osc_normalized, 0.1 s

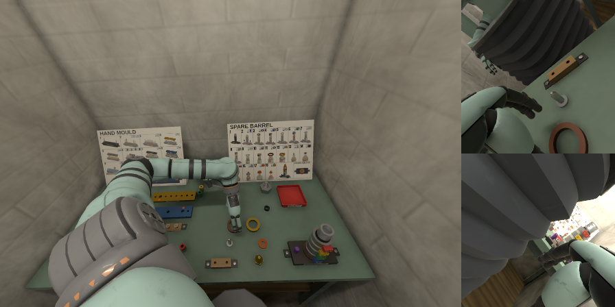R 154 -175 13, 24 27 -93, 51 78 36, 81, tips 13 -10 103, 18 89 104, 3 90 105. L 301 297 56, 0 0 -100, 49 87 0, 70, tips 13 2 105, 20 -80 106, 5 -81 105. Base. Head 45 36. Camera 90 63 637, 53 57 -63, 70 -71 -5

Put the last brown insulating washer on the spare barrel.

[0.000, 0.000, 0.000, 0.000, 0.000, 0.000, -1.00, 0.000, 0.000, 0.000, 0.000, 0.000, 0.000, 0.000, 0.000, 0.000, -0.001, 0.000, -0.056, 0.009, 0.009, -0.014, -0.74, 0.000, 0.000, 0.000, 0.000, 0.000, 0.000, 0.000, 0.000, 0.000, 0.000, 0.000, 0.000, 0.000, 0.000]
